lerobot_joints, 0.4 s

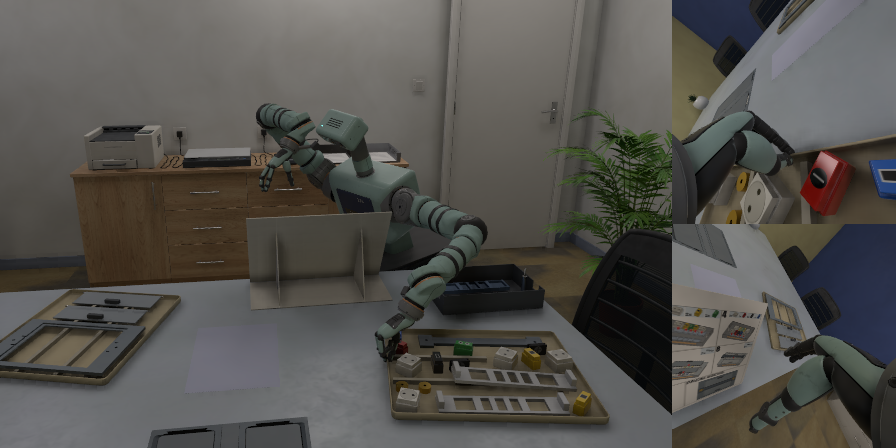R joints 159 51 -92 105 -109 99 -125, 487 5 310, 0 0 -100, 100 0 0, 81, tips 13 -10 103, 18 89 104, 3 90 105. L joints 40 96 -30 69 131 -54 -16, 576 596 21, 0 0 -100, -99 16 0, 0, tips 8 -37 103, 14 -43 105, 5 -37 55. Torso joints 88. Base. Camera 1405 1438 742, -59 -74 -31, -78 62 0
{"right_j1.pos": 158.6, "right_j2.pos": 50.8, "right_j3.pos": -92.1, "right_j4.pos": 104.7, "right_j5.pos": -109.1, "right_j6.pos": 99.2, "right_j7.pos": -124.8, "right_grip.pos": 100, "right_thumb_x.pos": 12.6, "right_thumb_y.pos": -10.3, "right_thumb_z.pos": 103.3, "right_index_x.pos": 17.8, "right_index_y.pos": 89.0, "right_index_z.pos": 104.3, "right_middle_x.pos": 3.4, "right_middle_y.pos": 89.6, "right_middle_z.pos": 105.3, "left_j1.pos": 39.8, "left_j2.pos": 95.6, "left_j3.pos": -29.9, "left_j4.pos": 68.7, "left_j5.pos": 131.2, "left_j6.pos": -53.9, "left_j7.pos": -15.9, "left_grip.pos": 0, "left_thumb_x.pos": 7.5, "left_thumb_y.pos": -36.8, "left_thumb_z.pos": 102.5, "left_index_x.pos": 14.3, "left_index_y.pos": -43.1, "left_index_z.pos": 104.7, "left_middle_x.pos": 5.3, "left_middle_y.pos": -36.9, "left_middle_z.pos": 55.0, "t1.pos": 88.1, "forward.pos": 0.0, "left.pos": 0.0, "turn_left.pos": 0.0}

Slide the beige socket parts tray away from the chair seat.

{"right_j1.pos": 158.5, "right_j2.pos": 50.9, "right_j3.pos": -92.2, "right_j4.pos": 104.8, "right_j5.pos": -109.1, "right_j6.pos": 99.1, "right_j7.pos": -124.7, "right_grip.pos": 100, "right_thumb_x.pos": 12.6, "right_thumb_y.pos": -10.3, "right_thumb_z.pos": 103.3, "right_index_x.pos": 17.8, "right_index_y.pos": 89.0, "right_index_z.pos": 104.3, "right_middle_x.pos": 3.4, "right_middle_y.pos": 89.6, "right_middle_z.pos": 105.3, "left_j1.pos": 28.0, "left_j2.pos": 103.2, "left_j3.pos": -25.9, "left_j4.pos": 80.6, "left_j5.pos": 139.5, "left_j6.pos": -46.6, "left_j7.pos": -23.1, "left_grip.pos": 0, "left_thumb_x.pos": 19.0, "left_thumb_y.pos": -62.8, "left_thumb_z.pos": 87.6, "left_index_x.pos": 21.1, "left_index_y.pos": -14.9, "left_index_z.pos": 86.0, "left_middle_x.pos": 5.3, "left_middle_y.pos": -38.0, "left_middle_z.pos": 52.2, "t1.pos": 88.3, "forward.pos": 0.0, "left.pos": 0.0, "turn_left.pos": 0.0}
